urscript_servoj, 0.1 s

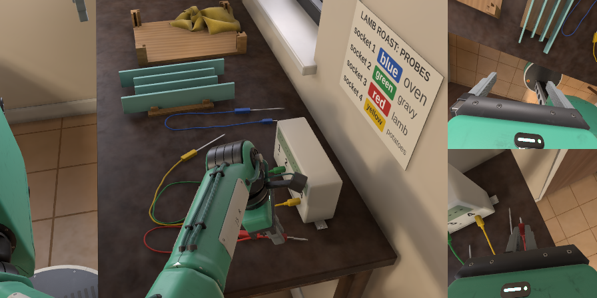R joints 130 51 -121 113 87 -78 84, 595 -298 67, 38 -18 -91, -43 -90 0, 12. L joints 168 63 -125 108 132 -115 44, 372 382 288, 0 0 -100, 0 -100 0, 110. Torso joints 418. Camera 311 -709 748, 28 68 -68, 92 -39 0
servoj([2.2602, 0.8821, -2.1099, 1.9740, 1.5258, -1.3699, 1.4656]) # right
rq_move(227) # right
servoj([2.9318, 1.1011, -2.1836, 1.8833, 2.3028, -2.0133, 0.7666]) # left
rq_move(0) # left
set_torso([0.418])

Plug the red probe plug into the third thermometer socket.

servoj([2.2383, 0.7921, -2.0773, 1.9319, 1.5565, -1.3454, 1.4453]) # right
rq_move(255) # right
